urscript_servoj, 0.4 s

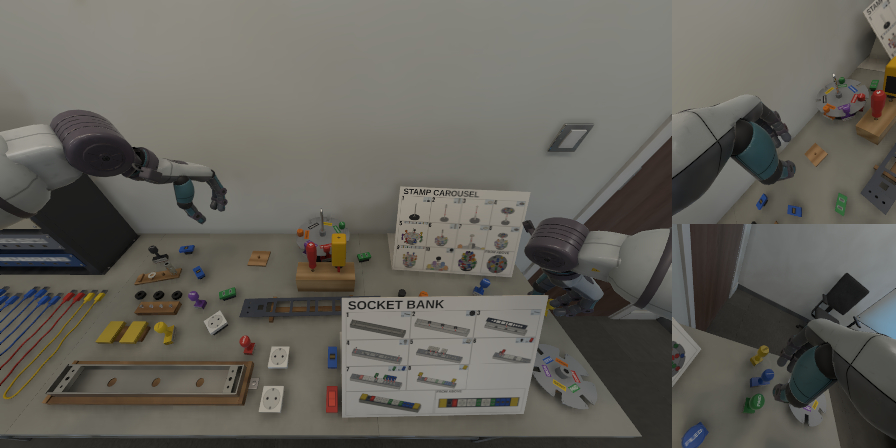R joints 103 82 -103 119 -123 102 -35, 495 -561 902, 0 1 -100, -26 -96 -1, 32, tips 21 31 153, 33 85 155, 9 84 154. L joints 111 76 -87 118 75 -58 26, 661 337 1087, 1 0 -100, -93 36 -1, 36, tips 21 -30 153, 34 -86 155, 9 -86 154. Torso joints 487. Base. Head 0 42. Camera 196 0 1458, 74 0 -67, 0 -100 0
servoj([1.8012, 1.4273, -1.7925, 2.0714, -2.1415, 1.7832, -0.6058]) # right
rq_move(185) # right
set_thumb([0.021, 0.031, 0.153]) # right
set_index([0.033, 0.085, 0.155]) # right
set_middle([0.009, 0.084, 0.154]) # right
servoj([1.9434, 1.3281, -1.5208, 2.0645, 1.3169, -1.0050, 0.4459]) # left
rq_move(179) # left
set_thumb([0.021, -0.030, 0.153]) # left
set_index([0.034, -0.086, 0.155]) # left
set_middle([0.009, -0.086, 0.154]) # left
set_torso([0.487])
set_base([0.000, 0.000, 0.0000])
set_head([-0.0005, 0.7341])

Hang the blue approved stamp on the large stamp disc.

servoj([1.7871, 1.4211, -1.7895, 2.0414, -2.1056, 1.8018, -0.5435]) # right
set_thumb([0.021, -0.029, 0.153]) # left
set_middle([0.009, -0.085, 0.155]) # left
set_base([0.000, 0.000, 0.0001])
